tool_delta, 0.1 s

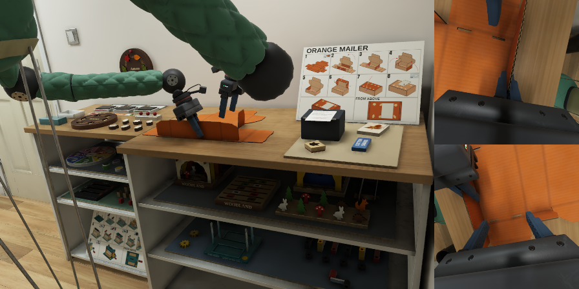R 8 312 1254, -25 96 13, 45 0 90, 80. L -95 375 1215, 38 91 -18, -44 0 -90, 3. Base. Camera 400, -3 33 94, 100 9 0

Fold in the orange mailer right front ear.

R466465482500498500500 L498501506499500500497 B500500500
